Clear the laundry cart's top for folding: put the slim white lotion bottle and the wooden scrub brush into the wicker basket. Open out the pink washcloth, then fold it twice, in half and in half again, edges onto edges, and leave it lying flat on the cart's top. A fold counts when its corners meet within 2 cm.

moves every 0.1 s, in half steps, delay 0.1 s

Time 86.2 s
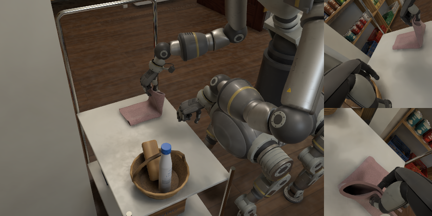C540 R492709525518598509413520455000t513531603i514547604m506537553r492536547l482535543e578643544 L527691462500600500599500486031t513491604i513431605m505464562r491466555l482468550e579626387

R467492484500500497500e460504518
R449500474503500494500e434506523
R439512469505500493500i501491497e417506516
R442524472505500493500e421506500
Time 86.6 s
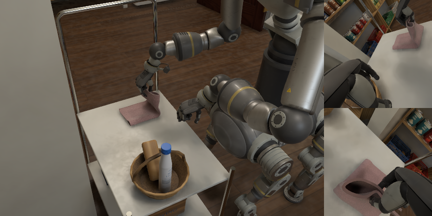C540 R486709522520597510413523455000t513530603i514547604m506537553r492536547l482535543e570643548 L528691462500600500599500486031t513491604i513431605m505464562r491466555l482468550e579626387

R453532478502502493500
R464536482503502494500
R468538483503500494500
R474536486
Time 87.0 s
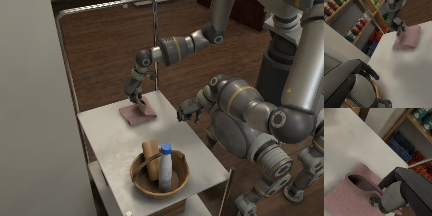C540 R476715517525596513414528457000t513530603i514547604m506537553r492536547l482535543e555645545 L527691462500600500599500486031t513491604i513431605m505464562r491466555l482468550e579626387

R478532488502500496500
R488518492
hold
hold
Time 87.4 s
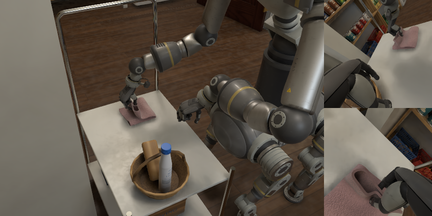C540 R471721515528595514415531457000t513530603i514547604m506537553r492536547l482535543e548645540 L527691462500600500599500486031t513491604i513431605m505464562r491466555l482468550e579626387

R500500500
hold
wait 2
R496502498500494500500
R490502495500492503500
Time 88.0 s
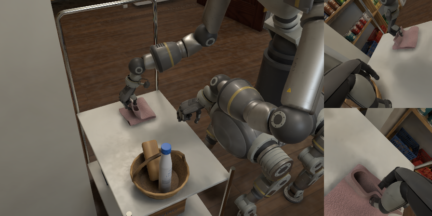C540 R471721515528595514415531457000t513530603i514547604m506537553r492536547l482535543e548645540 L527691462500600500599500486031t513491604i513431605m505464562r491466555l482468550e579626387

R489498494497494508500t500502499i500499499m500500502r500499501l500500501
R492496494492498512500t499489501i498512501m500499504r500498505l501498504
R492496497491500517500t499481501i498521501m500499508r500497506l500499505
R492496497491500517500t499479501i498522501m500500505r500499507l501498506
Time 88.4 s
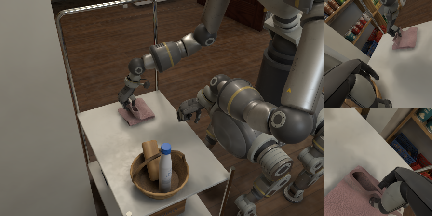C540 R469721514522597513416526453002t513528603i514549605m506537554r492535548l482535544e548645541 L527691462500600500599500486031t513491604i513431605m505464562r491466555l482468550e579626387

R493494495491500517500t500487500i500513500m500500503l500499504
R493494495491500517500m500500503
R492496497491500517500
R492496497492500515500
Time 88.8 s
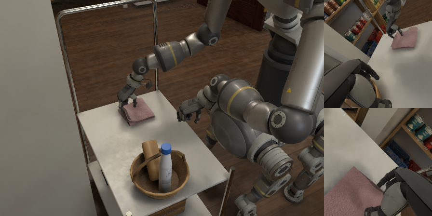C540 R467720513510599506413512451031t512509604i513570605m506536560r492534555l482533550e551645543 L527691462500600500599500486031t513491604i513431605m505464562r491466555l482468550e579626387

R496498498495500510500
hold
hold
hold
